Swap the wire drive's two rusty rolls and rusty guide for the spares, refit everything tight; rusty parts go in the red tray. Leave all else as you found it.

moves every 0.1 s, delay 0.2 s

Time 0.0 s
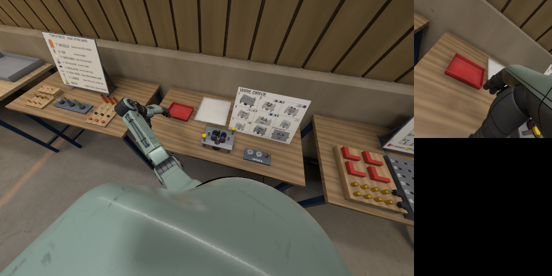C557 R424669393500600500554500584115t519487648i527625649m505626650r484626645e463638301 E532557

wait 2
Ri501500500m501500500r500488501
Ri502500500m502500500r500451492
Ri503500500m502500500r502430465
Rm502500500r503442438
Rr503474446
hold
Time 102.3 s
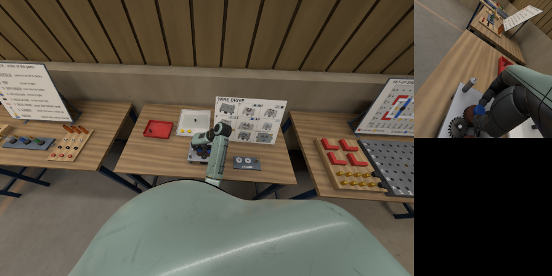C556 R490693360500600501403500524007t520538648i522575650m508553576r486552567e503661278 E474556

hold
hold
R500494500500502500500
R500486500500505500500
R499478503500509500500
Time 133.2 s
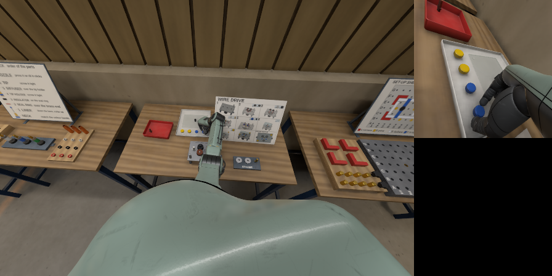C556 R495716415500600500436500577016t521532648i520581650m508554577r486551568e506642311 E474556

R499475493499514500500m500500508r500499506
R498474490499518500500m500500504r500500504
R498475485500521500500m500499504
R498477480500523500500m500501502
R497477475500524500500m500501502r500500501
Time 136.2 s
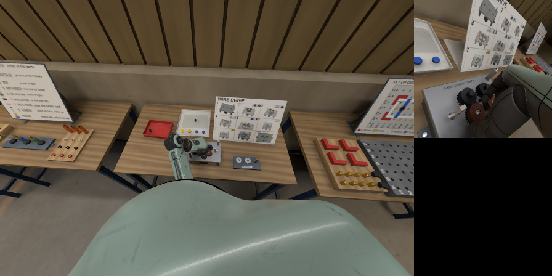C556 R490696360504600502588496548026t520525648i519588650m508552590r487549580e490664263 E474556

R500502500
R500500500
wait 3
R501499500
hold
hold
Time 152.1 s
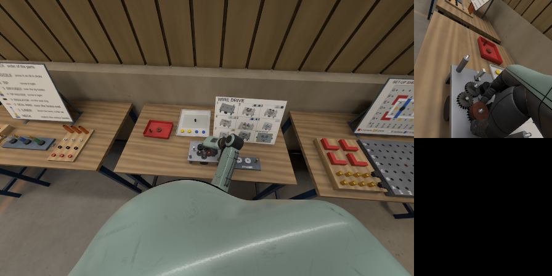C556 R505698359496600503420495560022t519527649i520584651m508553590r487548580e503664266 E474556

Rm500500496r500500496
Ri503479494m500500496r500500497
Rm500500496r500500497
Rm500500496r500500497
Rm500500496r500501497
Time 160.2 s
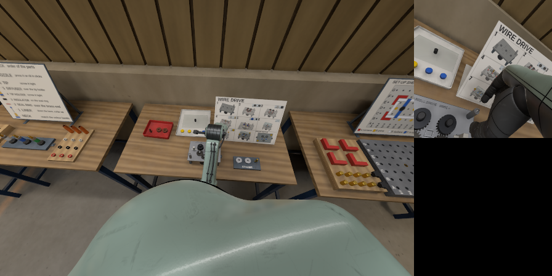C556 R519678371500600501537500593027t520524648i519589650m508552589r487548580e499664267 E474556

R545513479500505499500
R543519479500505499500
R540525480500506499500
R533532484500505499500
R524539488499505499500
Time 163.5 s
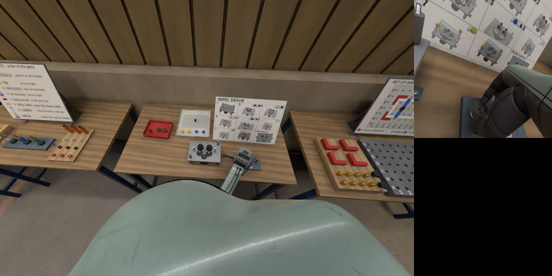C556 R556714353500600500552500585018t520530648i520582650m508553584r487549575e499666252 E474556

Rm500500496r500501497
R500499500
R500494500m500501497r500501497
R500488500
R500485500
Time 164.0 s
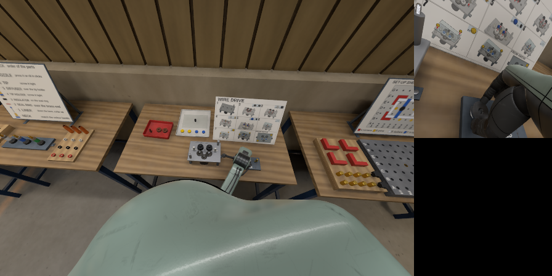C556 R556714353500600500552500585019t520530648i520582650m508553578r487550570e499666252 E474556

R500483500r500502498
R498476500500501500500
R494470500500503500500
R481467502500506500500
R467467504500509500500
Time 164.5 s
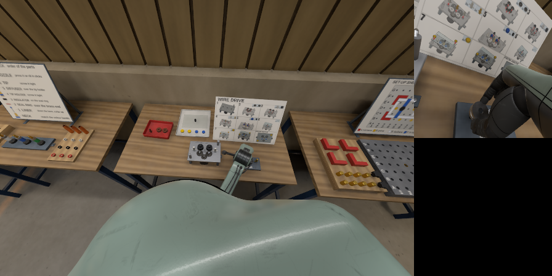C556 R555704353500600500554500584019t520530648i520582650m508554576r487552567e499666253 E474556

R458470505500510500500
R455475505499510500500
R454478505499509501500
R453480505499509501500
R451483505500510501500
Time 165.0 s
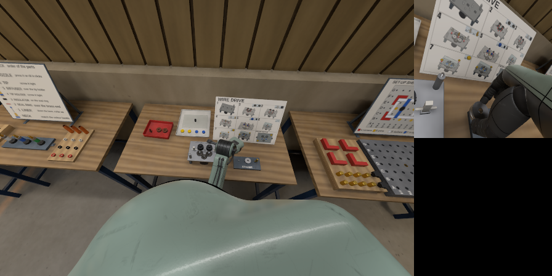C556 R536688355501600500567499574019t520530648i520582650m508554576r487552567e498666253 E474556

R450485506500510501500
R449487506499510501500
R449491506499510501500
R449498506499509501500
R452505506499509501500
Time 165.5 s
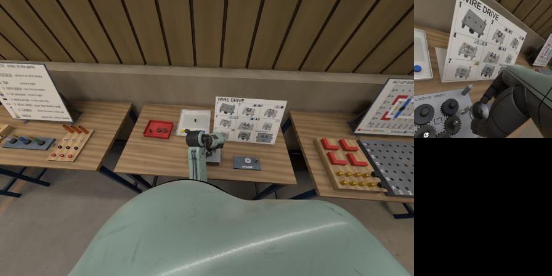C556 R509679358501600501580499560019t520530648i520582650m508554576r487552567e495665260 E474556

R465517504500508501500
R481528502500506501500
R492527501
R498518500
R500509500500500500500
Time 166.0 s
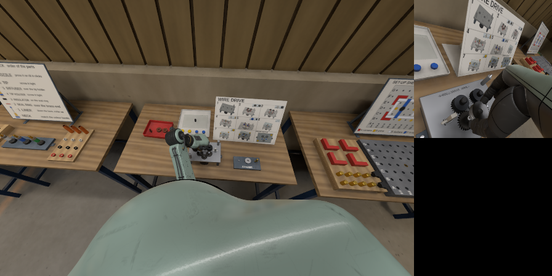C556 R491687360500600500588499548019t520530648i520582650m508554576r487552567e490664266 E474556

hold
R500500500
hold
hold
R500502499
R500504499
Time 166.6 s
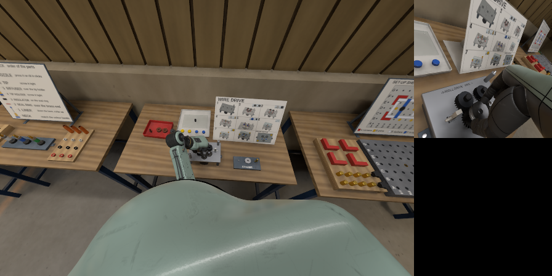C556 R490691360500600500588500548019t520530648i520582650m508554576r487552567e490664265 E474556

R500505499
R500505500
R500505500
R500505500
R500505500
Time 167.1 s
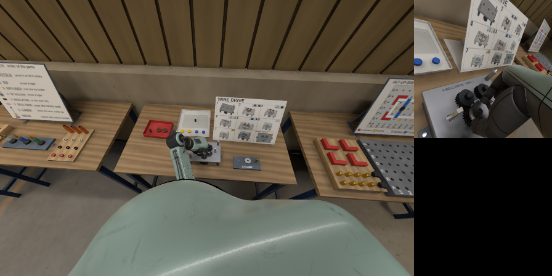C556 R490693360500600500588500548019t520530648i520582650m508554576r487552567e490664264 E474556

R500505500
R500505500
R500505500
R500505500
R500505500
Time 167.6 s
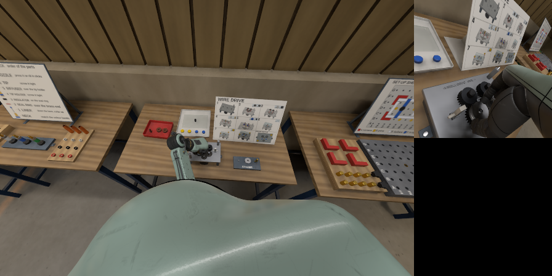C556 R490696360500600500588500548019t520530648i520582650m508554576r487552567e490664263 E474556

hold
hold
R500500499500501500500t501514497i502486497
Rt500505499i500495499
R500500500500501500500t500499500i500501500
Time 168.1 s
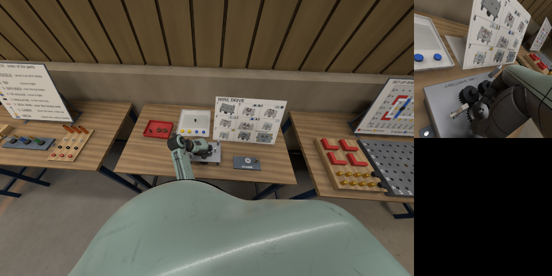C556 R490698360500600500588500548019t520530648i520582650m508554576r487552567e491665263 E474556

R500500500500502500500
R500499500t500499500
R500499500500502500500i500501500
Rt500497500i500502500
Rt500496500i500504500
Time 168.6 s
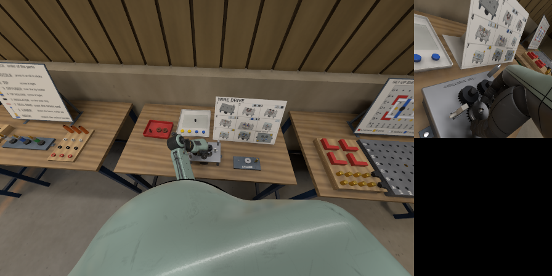C556 R490698360500600500589500545022t520528648i520584650m508554576r487552567e490664263 E474556

Rt500497500i500502500
Ri500502500m500499506r500498505
R500499500m500498509r500498506
R500492500m500498509r500499506
R500483500m500500507r500499507
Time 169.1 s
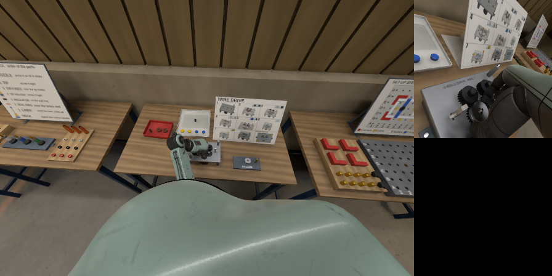C556 R490698360500600500590499544027t520524648i520588650m508553578r487552568e490664264 E474556

R504472500499499500500r500499506
R510466499499497500500r500498505
R527473497500495500500m500501501
R544484496500493499500
R552493494500493500500m500500501
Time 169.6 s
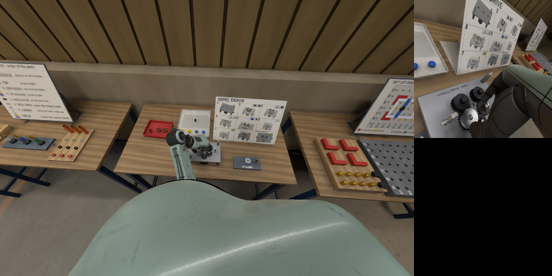C556 R492687360500600500589500546027t520524648i520589650m508552589r487549579e490664266 E474556

R554498494500493500500
R554502494500492499500
R553504495500492499500
R552506495500493499500
R553508495501493499500
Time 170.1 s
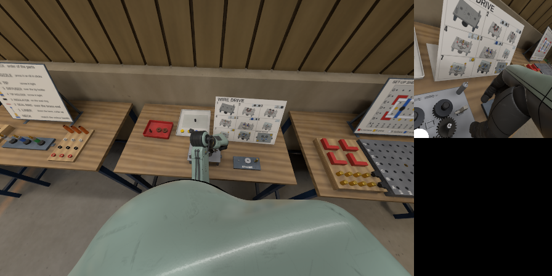C556 R519683357500600500581500558027t520524648i520589650m508552590r487548580e496665260 E474556

R553511494501492499500
R552513494501492499500
R551516495501493499500
R549518495500493499500
R545523496500493499500
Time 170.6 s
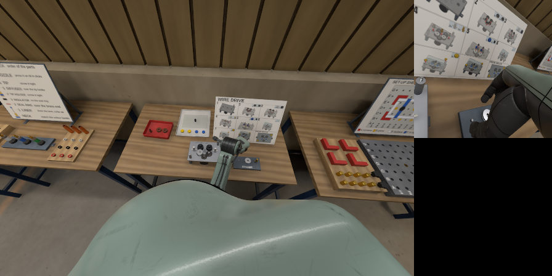C556 R548687354500600500572500570027t520524648i520589650m508552590r487548580e500665257 E474556

R539528496501493500500
R525527497501495500500
R511522499500497499500
R502513500
hold
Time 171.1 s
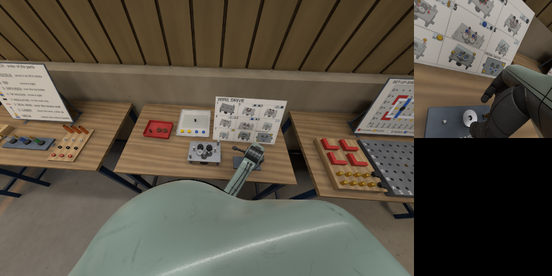C556 R570700351499600500562501578027t520524648i520589650m508552590r487548580e505665259 E474556

hold
hold
R500508501
R501515501
R501520500
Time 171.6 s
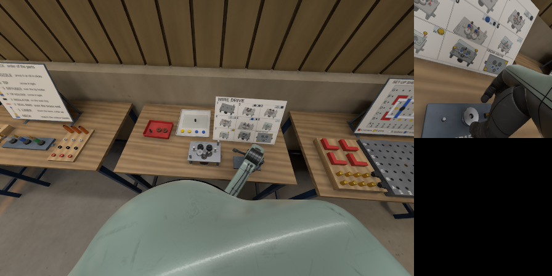C556 R571703351500600500561500579027t520524648i520589650m508552590r487548580e504665259 E474556

R500520500501500500500
R500517500
R500512499
R500507499
hold
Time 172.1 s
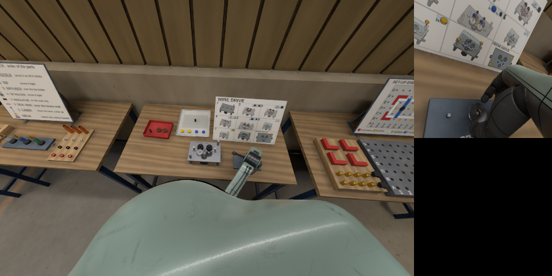C556 R571713352500600500561500579027t520524648i520589650m508552590r487548580e504665258 E474556

Ri499500500
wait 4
R500501500
hold
Ri500501500
hold
hold
Rt500503500i500497500
Rt500504500i500496500
Rt500504500
Rt499504500i500495500
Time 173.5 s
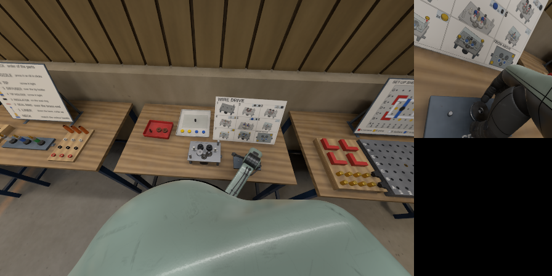C556 R571714352500600501561500579026t520525648i520588650m508552590r487548580e503665257 E474556

Rt499499500i500495500
Rt500498500i501495500
Rt500502500i500497500
Rt501511499i501490498m500500497r500501498
Rt501518497i502484496m500499496r500500496
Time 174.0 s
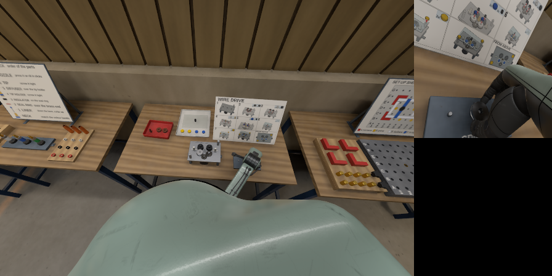C556 R571714352500600501561499579022t519526648i520584650m508552590r487548580e503665257 E474556

Rt502518496i503481495m500500496
Rt501519495i503480495m500500496r500500496
Rm500500496r500500497
Rm500500496r500500497
Rm500500496r500501497
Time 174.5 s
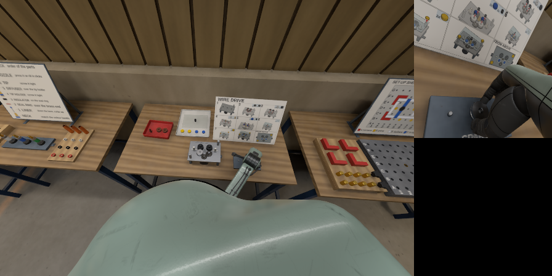C556 R571714352500600500561500579018t519530649i520582650m508552584r487548574e504665257 E474556

hold
R500498500t502519495m500500496r500501497
R500492500
R500485500m500501498r500501497
R500480500
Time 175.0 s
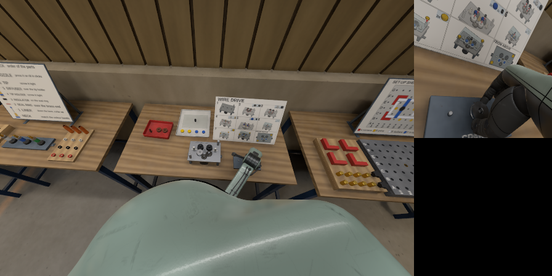C556 R571713351500600500561500579018t519530648i520582650m508552577r487550570e503665257 E474556

R498474501500497500500m500502499r500502499
R495467501500492500500
R487465502500486500500
R475469503500479500500
R467475504499475500500
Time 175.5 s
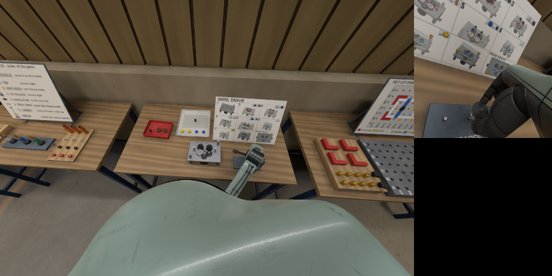C556 R569700352500600501554499584019t519530648i520582650m508554576r487552568e504665258 E474556

R463480504499474500500
R461483505500474501500
R460485505500474501500
R460486505500474501500
R459487505500474501500
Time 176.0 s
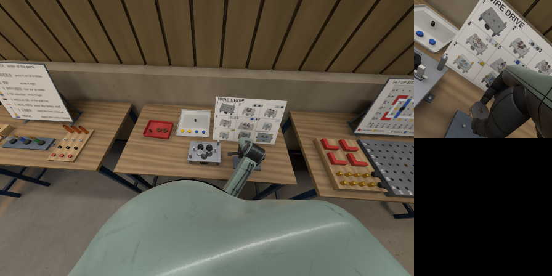C556 R550688354501600500511499599019t519530648i520582650m508554576r487552568e505665259 E474556

R459488505499474501500
R459490505499474501500
R459492505500474501500
R458494505500474502500
R457496505500474502500
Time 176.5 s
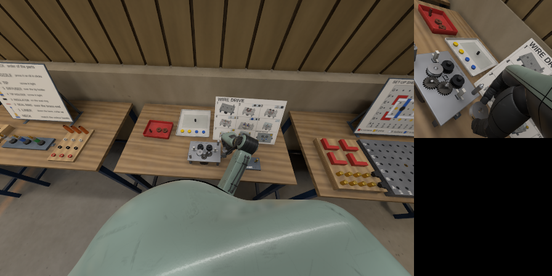C556 R528682356502600500463500593019t519530648i520582650m508554576r487552568e505664263 E474556

R457500505500474501500
R464508504499476501500
R475519503499481501500
R486524502500487501500
R494521500
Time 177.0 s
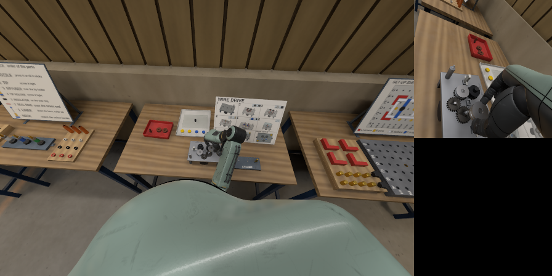C556 R508683359501600500425501567019t519530648i520582650m508554576r487552568e505663270 E474556

R499513499
R500505500
hold
Rt503518496
hold
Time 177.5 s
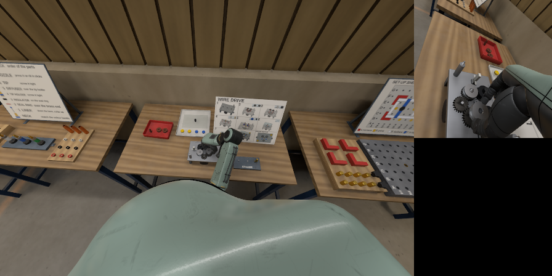C556 R505691359500600500420500561019t519530648i520582650m508554576r487552568e504663269 E474556

hold
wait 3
R500500500
R500503500500500501500
R500505500
R501505500
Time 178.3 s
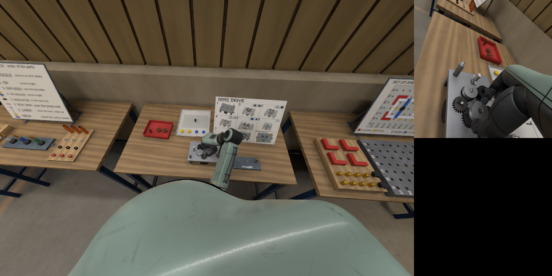C556 R505691359500600500421500561019t520530649i520582650m508554576r487552568e504663269 E474556

R501505500
R500505499
R499505499500500501500
R500505500
R500505500
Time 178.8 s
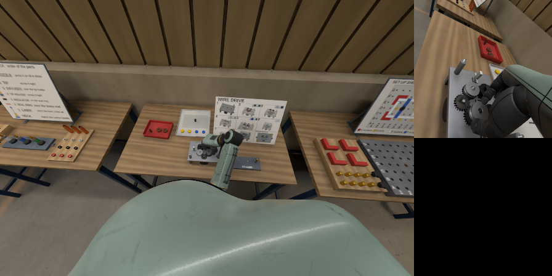C556 R505694359499600500421499561019t520530649i520582650m508554576r487552568e504663268 E474556

R500506500
R500506500
R500505500500500501500
hold
hold
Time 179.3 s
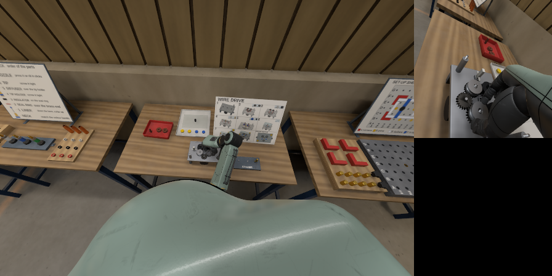C556 R505698359498600500421499561019t520530649i520582650m508554576r487552568e504663268 E474556

R500500499500501500500t501515496i502485496
Rt501506499i501494499
R500500500500501500500t500499500i500501500
R500500500500502500500
R500499500t500499500
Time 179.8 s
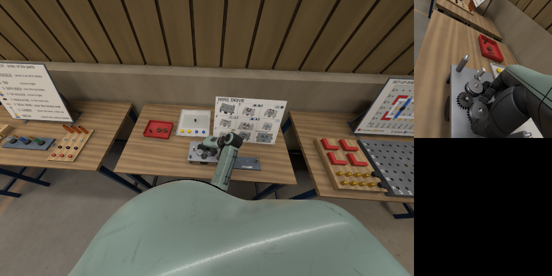C556 R505698359497600500421498561019t519530648i520582650m508554576r487552568e504664267 E474556

R500499500500501500500i500501500
R500500500500501500500t501498500i500502500
R500500500t501495500i500505500m500499503r500499503
Rt500495500m500499507r500498507
Rt500498500m500500507r500497508
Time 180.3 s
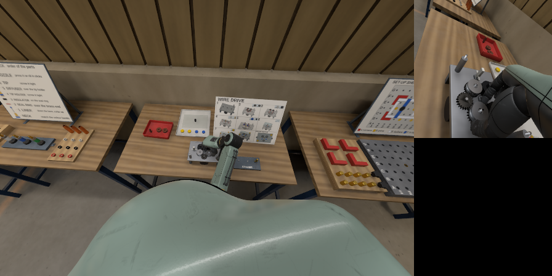C556 R505698359497600500423498563023t520527649i520585650m508554576r487552568e503664267 E474556

R500498500t500503500i500497500m499499511r500498509
R500492500t500506500i500495500
R500484501i500495500r500500503
R499472503500501500500t499505500i500494500
R498465509t499500500i500498500
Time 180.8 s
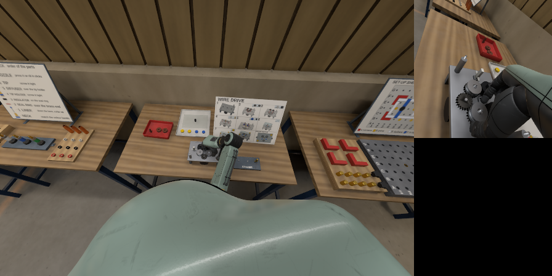C556 R505696359497600500423498563024t520526649i520586650m508552589r487548579e503664267 E474556

R495474526500502499500t500504499i500494499m500500499r500500499
R492487544500503499500t500501500i500498500m500501500r499500500
R491498552499503500500t500502500i500497500r499500500
R491505553500503500500t500508498i501491498m500500498r500500498
R490511552501504500500t500499500i500499500m500500501r501500500
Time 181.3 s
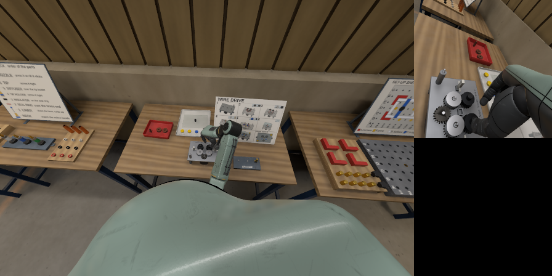C556 R503683371499600500425499566015t520531648i520580650m508552589r486548579e506660279 E474556

R490514550501504499500t500499500i500503500m500500501
R491518549501504499500t500497501i499505501
R492523548502504499500
R493527541502503499500
R494529534502503500500
